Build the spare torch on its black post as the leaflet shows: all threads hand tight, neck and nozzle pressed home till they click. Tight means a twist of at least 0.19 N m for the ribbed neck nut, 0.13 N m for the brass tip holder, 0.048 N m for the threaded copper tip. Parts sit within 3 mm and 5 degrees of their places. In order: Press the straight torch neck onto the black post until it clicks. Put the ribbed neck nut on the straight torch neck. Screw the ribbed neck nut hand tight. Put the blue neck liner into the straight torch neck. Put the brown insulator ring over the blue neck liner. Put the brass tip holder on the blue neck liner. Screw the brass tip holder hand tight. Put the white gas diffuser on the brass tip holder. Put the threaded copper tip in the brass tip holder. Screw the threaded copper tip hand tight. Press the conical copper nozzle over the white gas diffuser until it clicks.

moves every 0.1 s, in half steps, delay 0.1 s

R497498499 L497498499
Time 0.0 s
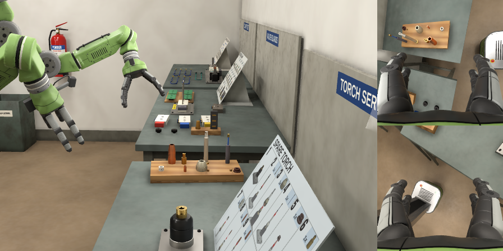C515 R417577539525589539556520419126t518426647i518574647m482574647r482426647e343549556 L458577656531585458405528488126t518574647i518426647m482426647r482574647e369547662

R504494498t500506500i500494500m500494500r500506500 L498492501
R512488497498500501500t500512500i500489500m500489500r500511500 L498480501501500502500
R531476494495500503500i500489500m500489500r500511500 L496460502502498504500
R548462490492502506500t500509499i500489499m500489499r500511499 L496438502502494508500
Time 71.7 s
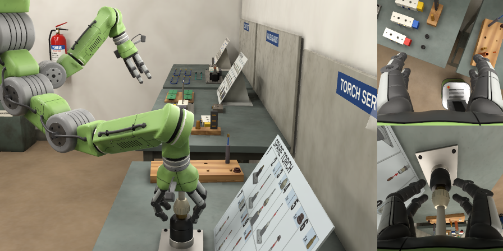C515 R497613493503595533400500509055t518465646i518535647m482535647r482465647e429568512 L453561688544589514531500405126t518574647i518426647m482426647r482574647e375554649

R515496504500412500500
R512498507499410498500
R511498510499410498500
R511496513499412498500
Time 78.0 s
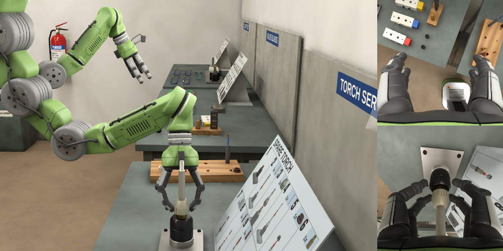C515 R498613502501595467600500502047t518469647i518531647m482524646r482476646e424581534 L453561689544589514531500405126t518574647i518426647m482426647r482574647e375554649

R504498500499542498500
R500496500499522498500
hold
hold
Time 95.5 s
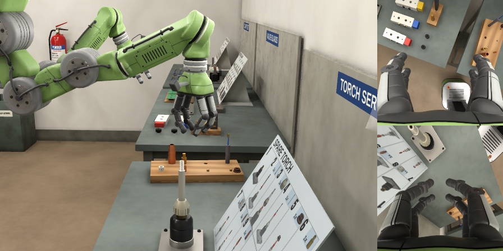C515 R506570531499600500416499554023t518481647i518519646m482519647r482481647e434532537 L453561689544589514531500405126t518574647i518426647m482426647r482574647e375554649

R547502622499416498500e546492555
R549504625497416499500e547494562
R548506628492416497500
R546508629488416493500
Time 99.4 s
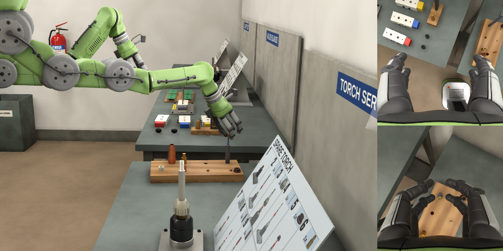C515 R540603634545586524547500412023t518481647i518519646m482519647r482481646e445543579 L453561689544589514531500405126t518574647i518426647m482426647r482574647e374554649

Rm500491500r500509500
Rm500488498r500512498
Rm500487498r500512498
Rm500491498r500509498
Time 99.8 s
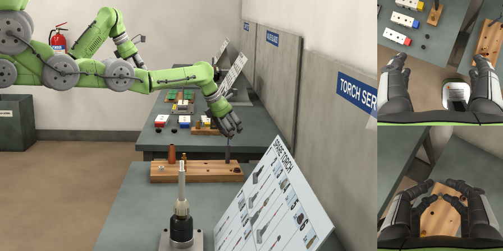C515 R540603634545586524547500412023t518481647i518519646m482511646r482489646e445543579 L453561689544589514531500405126t518574647i518426647m482426647r482574647e374554649

Rm500489497r500511497
Rm500485494r500514496
Rm500483492r500515494
Rr500517492
Rm500483492
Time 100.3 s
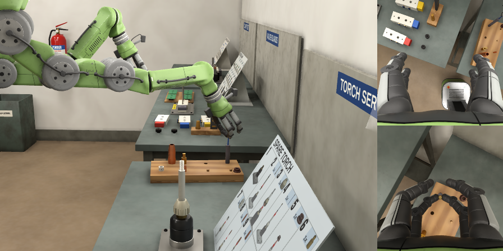C515 R540603634545586524547500412023t518481647i518519646m482510647r482490647e445543579 L453561689544589514531500405126t518574647i518426647m482426647r482574647e374554649

hold
hold
R499486498
R499470498
R499442498
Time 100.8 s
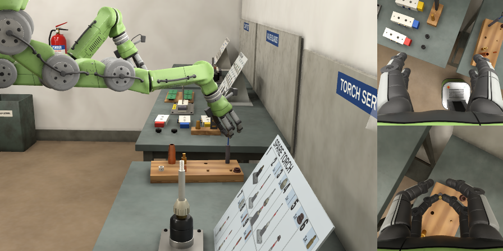C515 R540601634545586524547500412023t518481647i518519646m482510647r482491647e446543579 L453561689544589514531500405126t518574647i518426647m482426647r482574647e374554649

R496424495
R496410495500502500500
R494410487500506500500
R488408466500512500500
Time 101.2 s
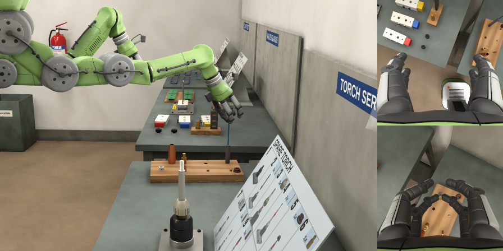C515 R540586633545586524546500411023t518481647i518519646m482510647r482491647e445539579 L453561689544589514531500405126t518574647i518426647m482426647r482574647e374554649

R480414439499518503500
R470424414499522503500
R466432397500524500500
R464446387498524501500
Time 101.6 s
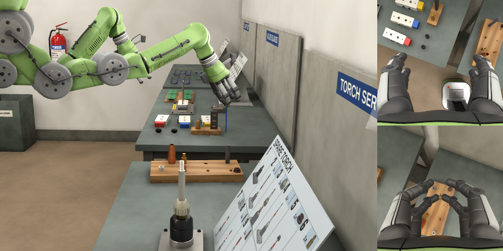C515 R536570620548586518535500406023t518481647i518519646m482510647r482491647e442538575 L453561689544589514531500405126t518574647i518426647m482426647r482574647e374554649

R462452383499522503500
R462458383499522503500
R461464381499522503500
R460468379497522504500
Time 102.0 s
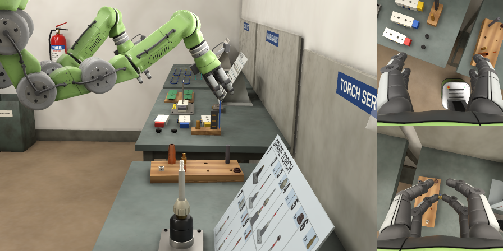C515 R529560597551586511520501402023t518481647i518519646m482510647r482491647e435542565 L453561689544589514531500405126t518574647i518426647m482426647r482574647e374554649

R460470379496522502500
R460472379498522501500
R459474378499522503500
R459476378499520503500
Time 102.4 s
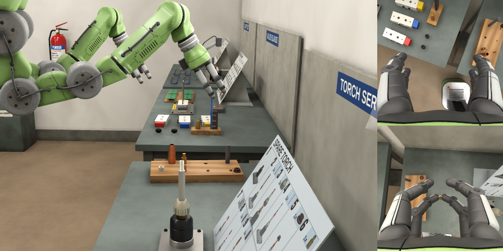C515 R521554573552586504506501400023t518481647i518519646m482510647r482491647e428544555 L453561689544589514531500405126t518574647i518426647m482426647r482574647e375554649

R459480378499520503500
R459482378498522501500
R458484376498522501500
R458486376497522504500
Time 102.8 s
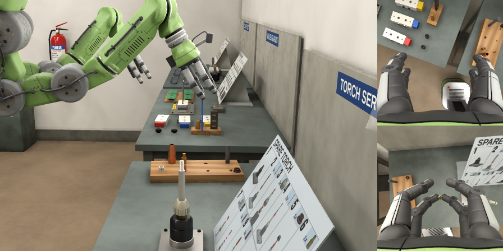C515 R513550548552586497492501400023t518481647i518519646m482510647r482491647e422544546 L453561689544589514531500405126t518574647i518426647m482426647r482574647e375554649

R457488377499522503500
R457490377499524503500
R459492378498524501500
R462496383498524501500
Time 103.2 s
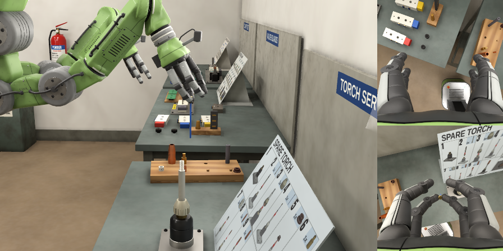C515 R505547523550586489477501403023t518481647i518519646m482510647r482491647e417545538 L453561689544589514531500405126t518574647i518426647m482426647r482574647e375554649

R462502392498522501500
R468506409499522503500
R474508431498520501500
R483512455498516501500
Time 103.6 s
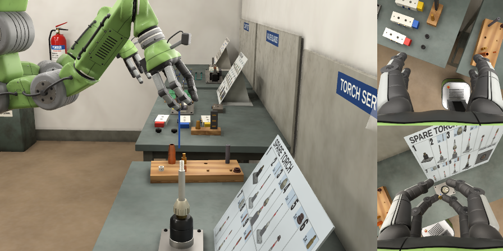C515 R498548503547586481462501407023t518481647i518519646m482510647r482491647e415546531 L453561688544589514531500405126t518574647i518426647m482426647r482574647e375554649

R489512477498510501500
R493508490500506500500
hold
hold
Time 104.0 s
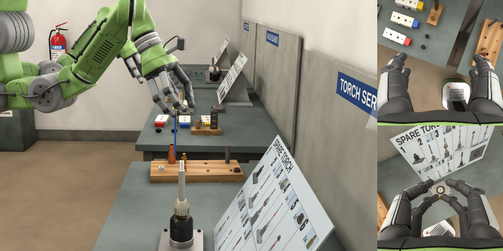C515 R497550498546586478456500410023t518481647i518519646m482510647r482491647e414548530 L453561689544589514531500405126t518574647i518426647m482426647r482574647e375554649

R498498501498500501500
hold
hold
hold
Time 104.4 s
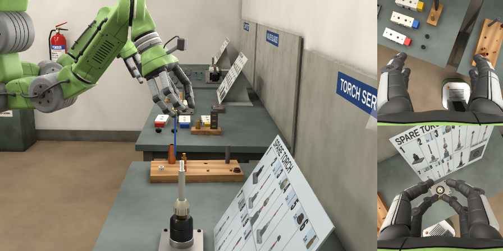C515 R497550498545586477456500410023t518481647i518519646m482510647r482491647e414548530 L453561688544589514531500405126t518574647i518426647m482426647r482574647e375554649

hold
R496498502
R497498504
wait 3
R501500497
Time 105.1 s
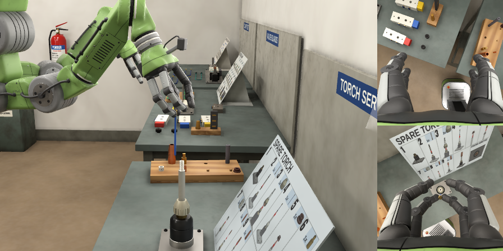C515 R497550498545586477456500410023t518481647i518519646m482510647r482491647e414548530 L453561688544589514531500405126t518574647i518426647m482426647r482574647e375554649

R506502495
R512504492e519508493 Le500498500
R514504493502500499500e523512491 Le500496500
R513504494
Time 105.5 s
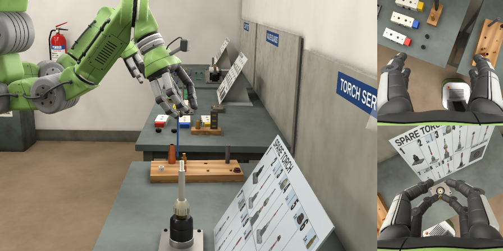C515 R499551497545586478456500410023t518481647i518519646m482510647r482491647e416548530 L453561689544589514531500405126t518574647i518426647m482426647r482574647e375554649

R508504494
R501506497
R497508499
R496508502
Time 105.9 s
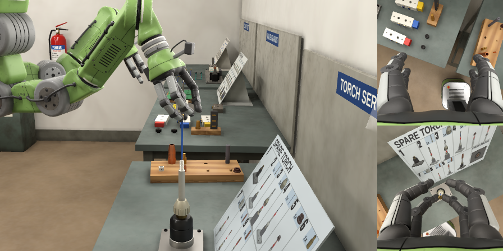C515 R501552496545586478456500410023t518481647i518519646m482510647r482491647e418549529 L453561688544589514531500405126t518574647i518426647m482426647r482574647e374554649

R498508501
R498504501
hold
hold
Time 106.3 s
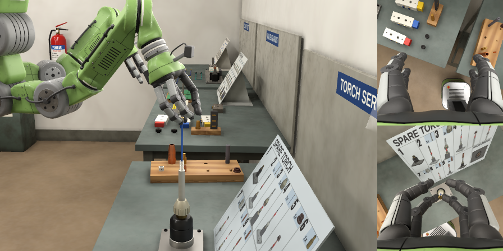C515 R501554496546586478456500410023t518481647i518519646m482510647r482491647e418551529 L453561688544589514531500405126t518574647i518426647m482426647r482574647e374554649

hold
R497504499
R498516501
R498532501
R498546501
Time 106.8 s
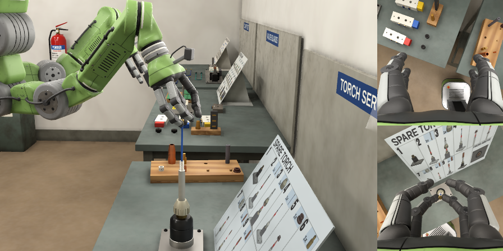C515 R501556496546586478456500410023t518481647i518519646m482510647r482491647e417552529 L453561688544589514531500405126t518574647i518426647m482426647r482574647e374554649

R498556501
R498558501e477530509
R498558501
R496552500
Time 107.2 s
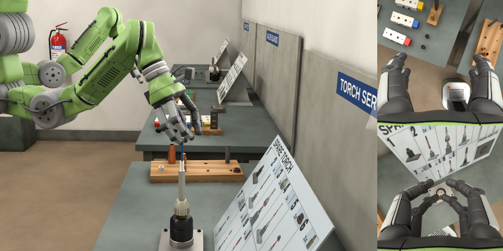C515 R501567496545586478456500410023t518481647i518519646m482510647r482491647e414558530 L453561688544589514531500405126t518574647i518426647m482426647r482574647e374554649

R496540500
R498528501
R500520500
R498514501
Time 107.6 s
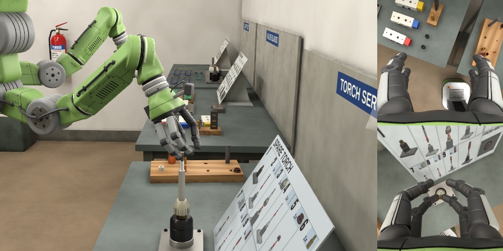C515 R501575496546586478456500410023t518481647i518519646m482510647r482491647e411563531 L453561688544589514531500405126t518574647i518426647m482426647r482574647e374554649

R498512501
R498510501
hold
hold
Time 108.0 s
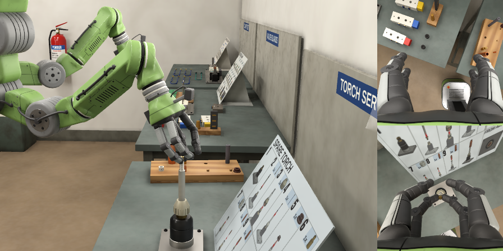C515 R501578496546586478456500410023t518481647i518519646m482510647r482491647e410564531 L453561688544589514531500405126t518574647i518426647m482426647r482574647e374554649

hold
Rm500509499r500491499
Rm500508499r500492499
Rm500508499r500492499
Rm500510500r500490500
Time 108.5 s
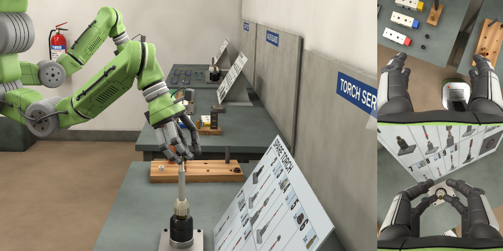C515 R501578496545586478456500410023t518481647i518519646m482515646r482485645e410564531 L453561688544589514531500405126t518574647i518426647m482426647r482574647e374554649

Rm500505501r500495501
Rm500502501r500498501
R497498499m500499501
hold
hold
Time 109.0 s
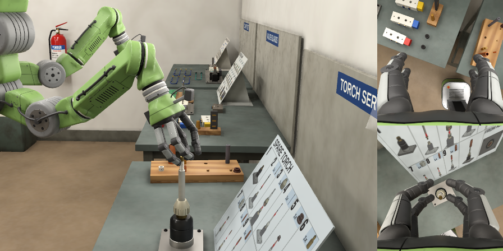C515 R501578496546586478456500410023t518481647i518519646m482520647r482480646e410564531 L453561688544589514531500405126t518574647i518426647m482426647r482574647e374554649

hold
R499486503t500495500i500505500m500504500r500495500
R500472509499496498500
R508460531498490496500m500504500
R519458558497486495500
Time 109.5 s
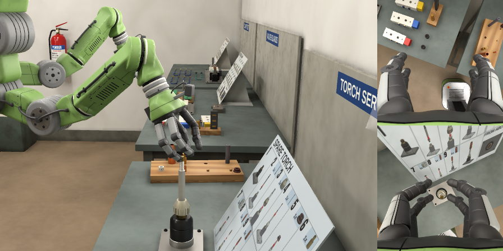C515 R501575497547586479458500409031t518477647i518523646m482523647r482477646e411563531 L453561688544589514531500405126t518574647i518426647m482426647r482574647e374554649

R532464586497484493500
R542476606497482493500
R544490616498482492500
R543500619498482492500
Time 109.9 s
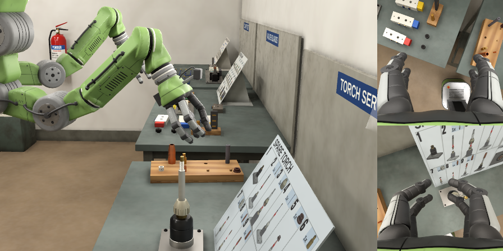C515 R509568516552583482468500405033t518476647i518524646m482524647r482475646e413561535 L453561689544589514531500405126t518574647i518426647m482426647r482574647e374554649

R543508617498484492500
R544514616498484492500
R544520614501484493500
R542524615501484493500
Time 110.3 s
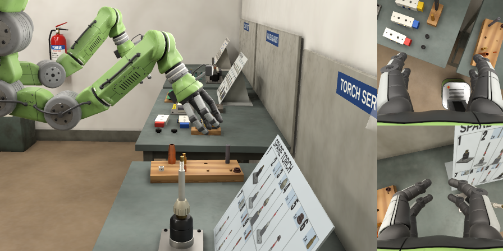C515 R518571540558580487479499402033t518476647i518524646m482524647r482475646e417563543 L453561689544589514531500405126t518574647i518426647m482426647r482574647e374554649

R542528615500484491500
R543534613500484491500
R542538611501484493500
R541542609501484493500
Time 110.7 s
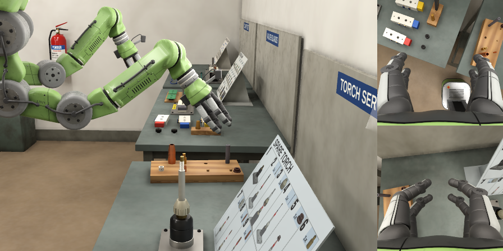C515 R527577563563578493489500401033t518476647i518524646m482524647r482475646e421564550 L453561689544589514531500405126t518574647i518426647m482426647r482574647e374554649

R540546607500484491500
R540552603500484491500
R539560601501484493500
R538566597503484492500
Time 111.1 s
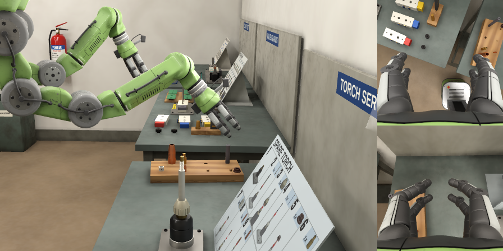C515 R536587586566575499500499400033t518476647i518524646m482524647r482475646e426565558 L453561689544589514531500405126t518574647i518426647m482426647r482574647e374554649

R534574590503484492500
R531582583503484492500
R526588568503486492500
R518590551503488492500
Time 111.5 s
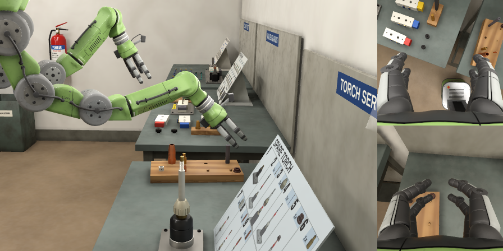C515 R543602605569572507511499401033t518476647i518524646m482524647r482475646e431565565 L453561689544589514531500405126t518574647i518426647m482426647r482574647e374554649

R511582532502490495500
R506568517502492495500
R502548504
R498532496
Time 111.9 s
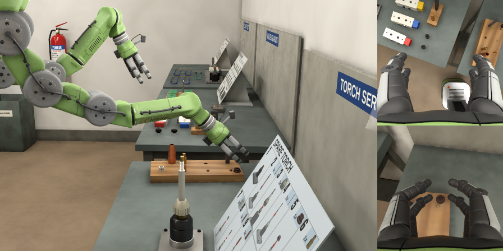C515 R546618612571570512517500401033t518476647i518524646m482524647r482475646e433567568 L453561689544589514531500405126t518574647i518426647m482426647r482574647e374554649

R500512496
hold
hold
hold
hold
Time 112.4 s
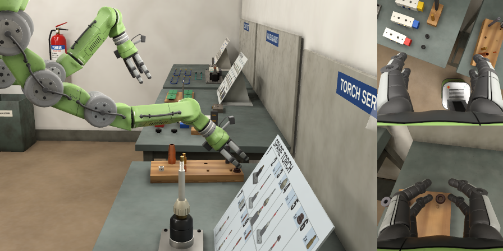C515 R546621611571569512517500401033t518476647i518524646m482524647r482475646e433567568 L453561689544589514531500405126t518574647i518426647m482426647r482574647e374554649

hold
R498498496
hold
R498498496
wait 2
R497502499500498500500e506482504
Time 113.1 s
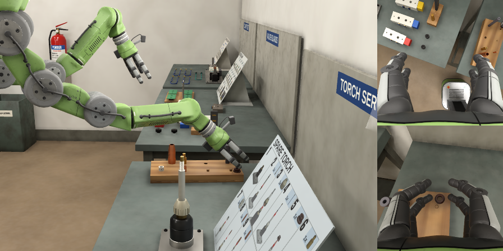C515 R546621611571569512517500401033t518476647i518524646m482524647r482475646e433568568 L453561689544589514531500405126t518574647i518426647m482426647r482574647e374554649

R498508501e508480503
R500514500e509488505
R497524499
R498516501
